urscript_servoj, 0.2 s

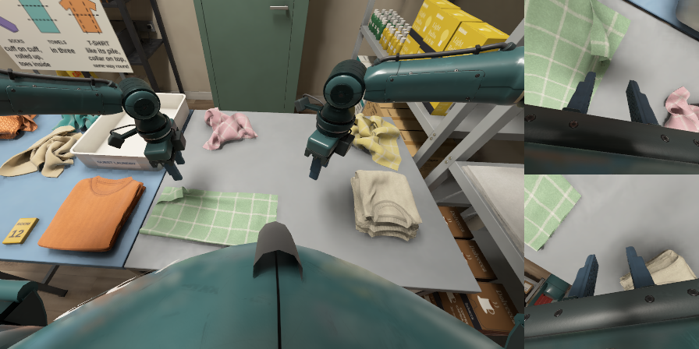R joints 101 32 -110 102 97 -74 12, 445 -116 962, -1 0 -100, 82 -57 -1, 40. L joints 104 49 -123 103 94 -64 -31, 461 245 921, 4 -4 -100, 99 15 3, 44. Torso joints 429. Base. Head 3 51. Camera 105 4 1350, 63 3 -78, 5 -100 0
servoj([1.7650, 0.5565, -1.9224, 1.7862, 1.6914, -1.2980, 0.2126]) # right
rq_move(162) # right
servoj([1.8178, 0.8599, -2.1419, 1.7999, 1.6457, -1.1085, -0.5388]) # left
rq_move(153) # left
set_torso([0.429])
set_base([0.000, 0.000, 0.0000])
set_head([0.0517, 0.8923])

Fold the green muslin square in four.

servoj([1.7877, 0.9033, -2.1596, 1.8425, 1.5926, -1.0584, -0.5230]) # left
rq_move(160) # left
